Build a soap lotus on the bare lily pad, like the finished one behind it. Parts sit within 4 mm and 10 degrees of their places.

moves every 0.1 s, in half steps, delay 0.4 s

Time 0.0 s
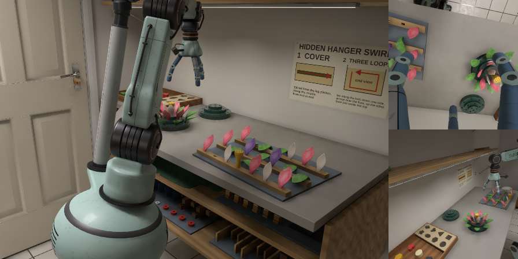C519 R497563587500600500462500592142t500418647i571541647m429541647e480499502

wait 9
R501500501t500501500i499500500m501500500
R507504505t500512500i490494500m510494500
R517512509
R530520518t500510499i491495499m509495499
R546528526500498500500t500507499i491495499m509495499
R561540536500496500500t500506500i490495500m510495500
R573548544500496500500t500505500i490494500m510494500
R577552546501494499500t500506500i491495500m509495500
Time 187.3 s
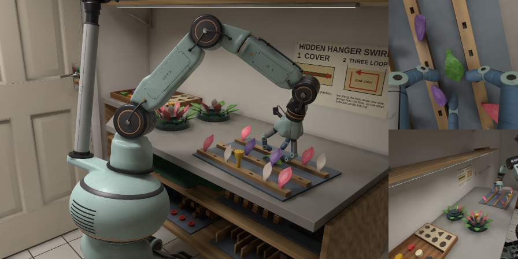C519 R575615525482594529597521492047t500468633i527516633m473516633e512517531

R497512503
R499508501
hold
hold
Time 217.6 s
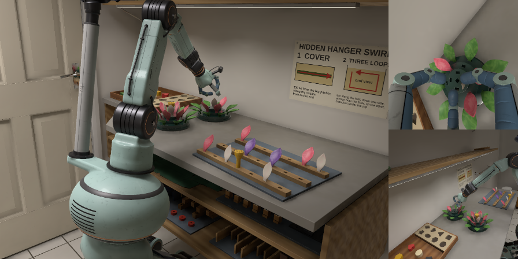C519 R529593663552574543456566439027t500478633i519511632m481511632e470504567

R537506428495538554500
R540506425493540555500t500502500i498499499m502499499
R541506421489542553500t500504498i495497497m505497497
R541506421484542553500t500501500i500501500m500500501
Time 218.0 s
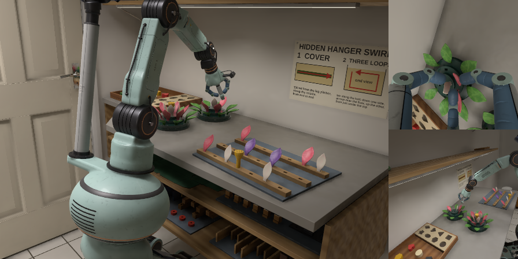C519 R535594648533588535425547453026t500478632i518510633m482510633e472502561

R543506423479544552500i502501501
R546508420475546550500
R544510418473544547500m499501500
R544510418468544545500
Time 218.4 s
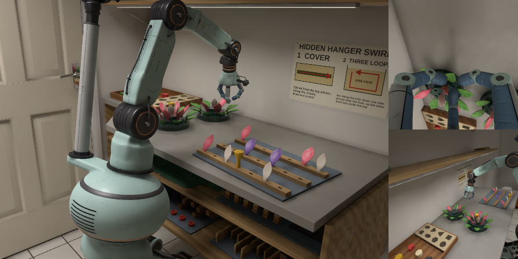C519 R544596629500598522402504482019t500481631i515508631m485508631e482505562

R543510417464542544500
R545512413466536540500
R548514407469530531500
R537516417476520522500
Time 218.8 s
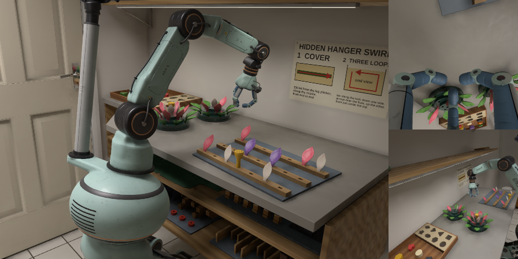C519 R552597613473596510405472513024t500480632i517510632m483510633e494511565

R523518433487512512500
R508520455494504505500
R496524472
R491522484
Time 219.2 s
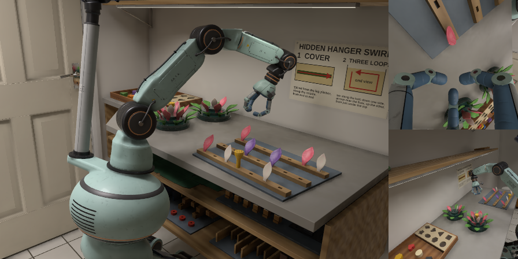C519 R562600591448585499424454546024t500480632i517510632m483510632e514526563

R492514491
hold
hold
R490512498499500499500
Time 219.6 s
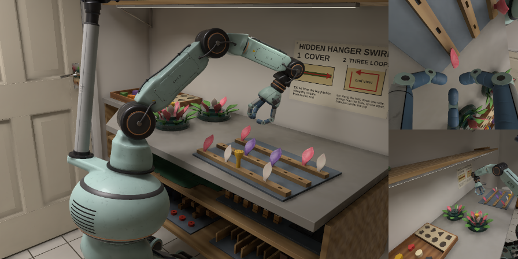C519 R562604584446584498426454549024t500480632i517510632m483510632e516527561

R480524494
R478528488499500499500
R482528487
R486524488
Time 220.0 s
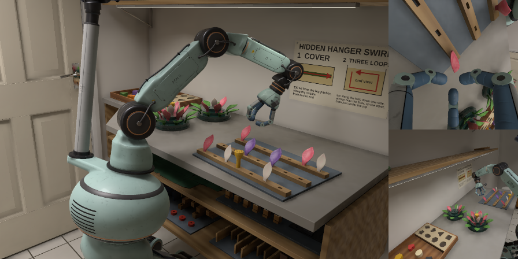C519 R561605583446584498426454549024t500480632i517510632m483510632e516526561

R491518490
R495510494
R497506497
hold
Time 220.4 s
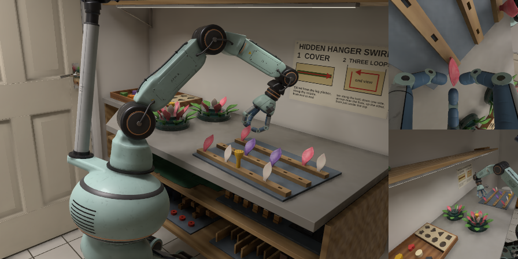C519 R556612581447584497426455549024t500480632i517510632m483510632e513524560

hold
Rt500505500i496498500m504498500
hold
Rt500505500i496498500m504498500
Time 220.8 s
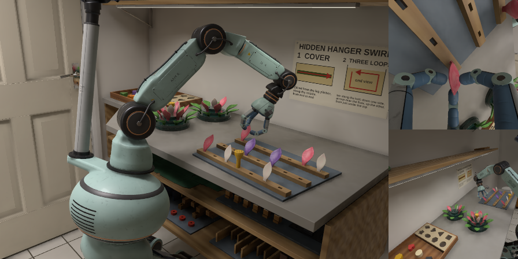C519 R555614580447585497426455549024t500480632i517510632m483510632e513523560

Rt500504500i496498500m504497500
Rt500503500i496498500m504497500
Rt500504500i496498500m504497500
Rt500504500i496497500m504498500
Rt500504500i496497500m505498500
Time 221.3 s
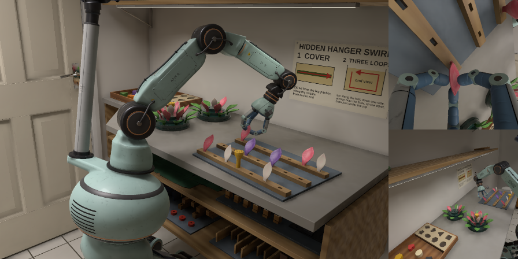C519 R555614580447585497425455549015t500485632i514508632m487508632e513523560

Rt500500499i498499499m502499499
Rt500501498i495497496m504498496
Rt500503497i494496494m505497494
R500498500t500503498i494497495m505498496
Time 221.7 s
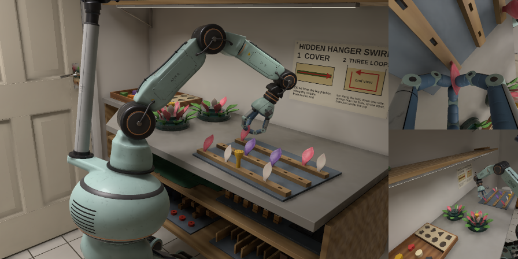C519 R556614580447585497425455549006t500489632i510506633m491505633e513523560

R501494501m505499497
R501486501m504500498
R501480501
R500476500
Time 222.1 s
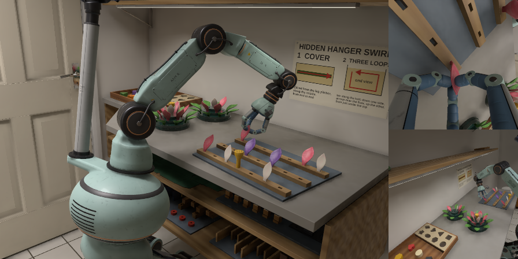C519 R555614580447585497425455549005t500490632i510505633m492503632e513523560

R500478500
R500486500
hold
hold
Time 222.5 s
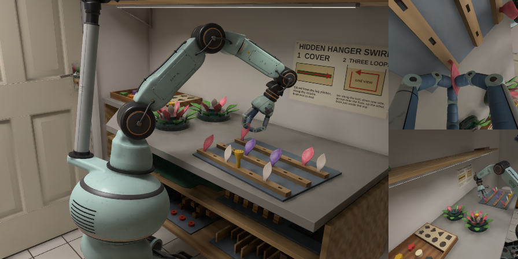C519 R556611580447585497425455549004t500490632i510506633m492503632e512523560

hold
R500488500
R500474503i494496495m504501498
R498470513
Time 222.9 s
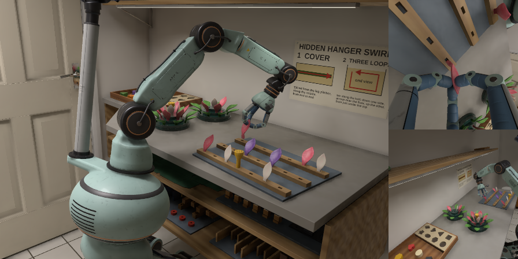C519 R556608580447585497425455549004t500490632i510506633m492503632e511522560

R495472524500502500500
R492478545500506500500
R490484569500512500500
R486490594500522497500
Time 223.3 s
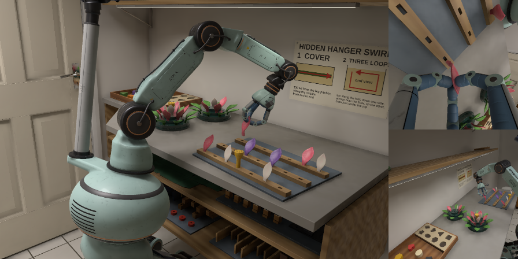C519 R556604580447585497425455549004t500490631i510506633m492503632e511521559

R486492608500532497500
R484494613501540499500
R484496613504546499500
R485494614504548502500i494495494m504502499
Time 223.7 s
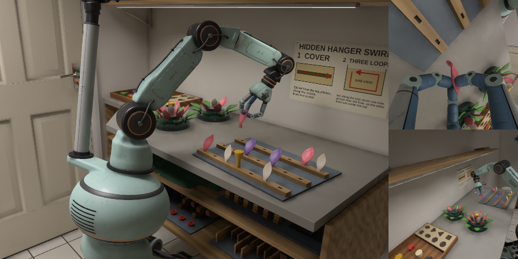C519 R554600592447585500429456554004t500490631i510506633m492503632e509521562

R484492613503548503500
R484494615505548506500
R485494614507546507500
R485496614505540509500
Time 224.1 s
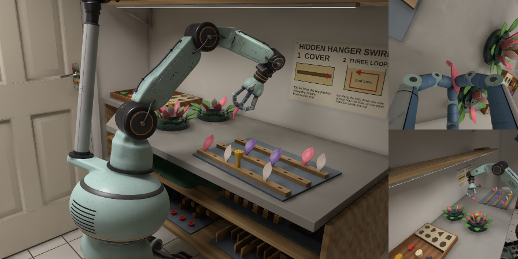C519 R551598618451586516448456573004t500490631i510506633m492503632e507522568

R484500613504532507500
R486506597504522504500
R490514577504512502500
R495522554503506500500
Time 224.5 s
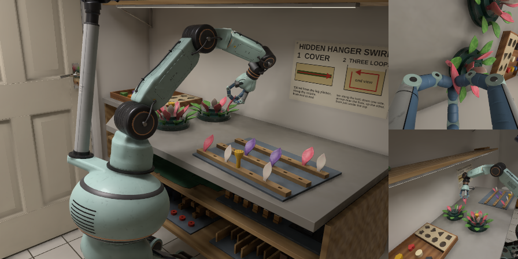C519 R547597643456583534477453585004t500490631i510505632m492504632e506524573

R497528535
R499522520
R500514511
hold
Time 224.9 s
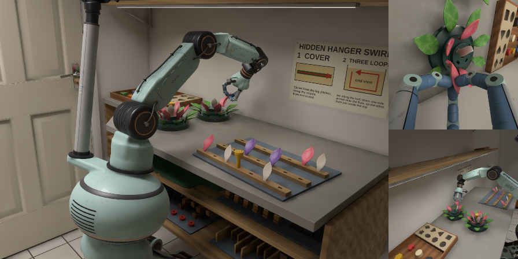C519 R545600664458581541491451587004t500490631i510505632m492504632e506531582

hold
hold
R501502501501502501500
R504506502501506504500
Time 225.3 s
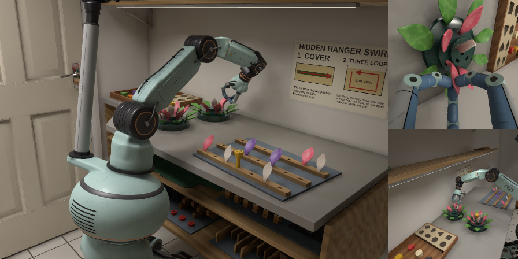C519 R544603667458581542491450586004t500490631i510505632m492504632e507534584

R507508502501508504500t500501500i493496495
R506508503
R501508507501502501500
R500508508t500501499
R498506507
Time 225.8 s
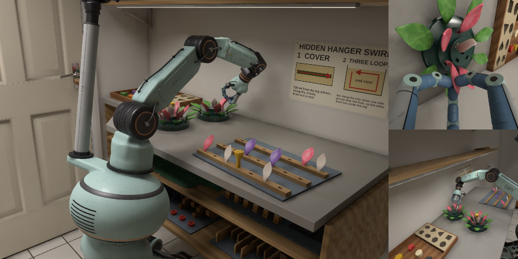C519 R545604667458580543493450586004t500490631i510505632m492504632e507534584

R498506504i493496494
R500508500
R500510500
R500498500
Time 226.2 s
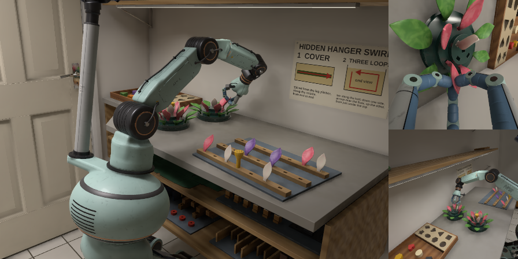C519 R545606669458579545496449586004t500490632i510505632m492504632e508535585

hold
hold
Ri493496495
hold
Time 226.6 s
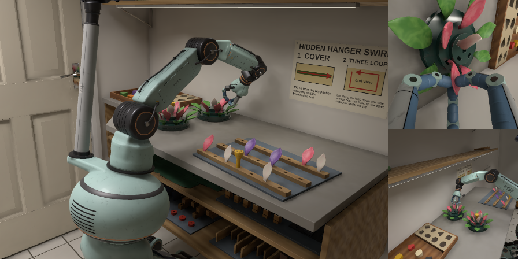C519 R545607669458579545496449586005t500490631i510506632m492504632e508536585

hold
hold
R500502500499500499500
R500504500
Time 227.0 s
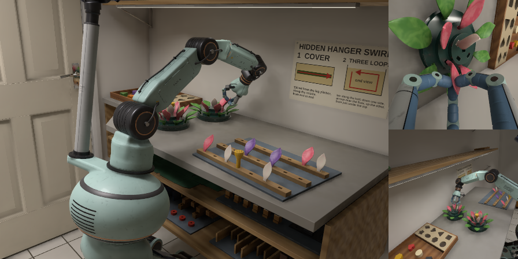C519 R545606669458579545496449586004t500490632i510506632m492504632e508535585

R500506500
R500510500i493496496
R500498500
Ri494495496
hold
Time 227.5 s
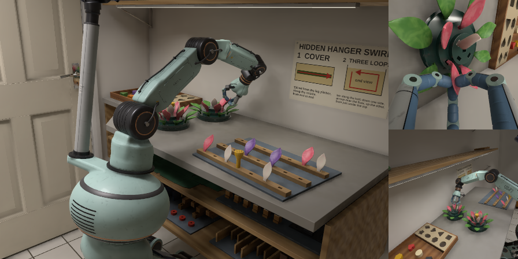C519 R545606669459579545496449586005t500490631i510506631m492504632e508535585

hold
hold
hold
R500496500
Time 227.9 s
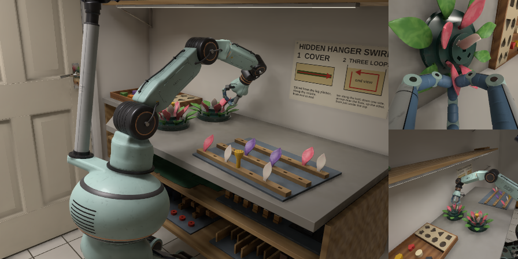C519 R545606669459579545496449586004t500490632i510506632m492504632e508535585

R500492500
R500490500
R500492500
hold
R500498500
hold
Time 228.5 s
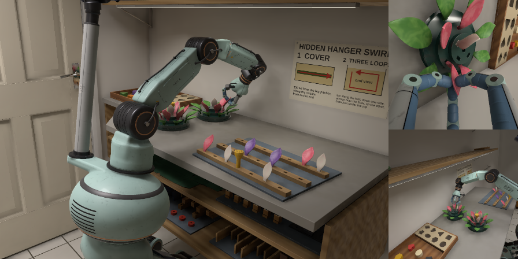C519 R545605669459579544496449586004t500490632i510506632m492504632e508535585

hold
R500500500500498500500
R499504499499494501500i494495495
R499508496496488501500
R499510499
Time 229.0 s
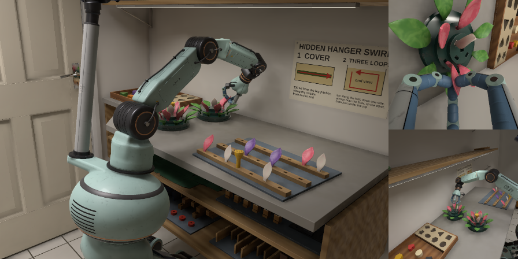C519 R545604669459579544496449586004t500490632i510506632m492504632e508535585

R498508504500496500500
R498506507
R500508506
R500508503
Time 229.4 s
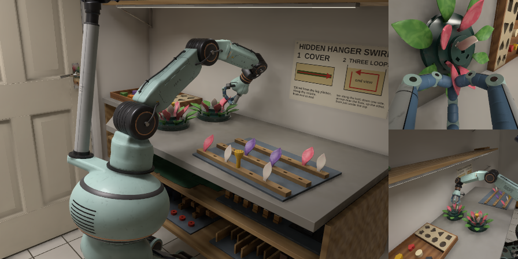C519 R545605668456580541492451587004t500490632i510506632m492504632e509537586

R499508501m504502498
R500508500
R500510500
R500510500
